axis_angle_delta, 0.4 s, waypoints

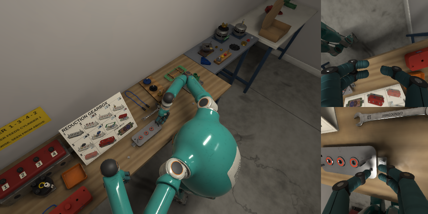R 339 -98 49, 8 28 -96, -26 -92 -29, 16, tips 0 -17 145, 12 16 146, -12 16 147. L 297 397 198, -1 0 -100, 62 78 -1, 22, tips 0 20 129, 12 -19 130, -12 -19 130. Base. Camera 10 514 1195, 28 -52 -81, -87 -50 2

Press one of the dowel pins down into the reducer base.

right position: -0.5 0.0 -1.2; rotation: -0.80 0.59 0.10 0.9; gripper: 1.6; thumb: 0.0 -0.1 0.1; index: 0.0 0.0 0.1; middle: 0.0 -0.1 0.0
left position: 0.1 0.0 0.0; rotation: 0.26 -0.38 -0.89 0.5; gripper: 2.2; thumb: 0.0 -0.1 0.0; index: 0.0 0.0 0.0; middle: 0.0 0.0 0.0
base: 0.0 0.0 0.0
